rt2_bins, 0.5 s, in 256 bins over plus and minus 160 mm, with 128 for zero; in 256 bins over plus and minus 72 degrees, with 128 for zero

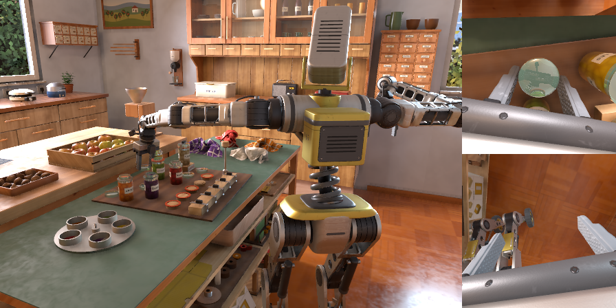R 295 -360 228, 0 0 -100, 0 -100 0, 110. L 470 653 58, 15 15 -98, 71 -71 0, 57. Base. Camera -1090 438 555, 95 -11 -28, -11 -99 1

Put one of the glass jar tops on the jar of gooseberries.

0 128 128 128 128 128 128 0 106 97 196 128 128 128 136 128 128 128
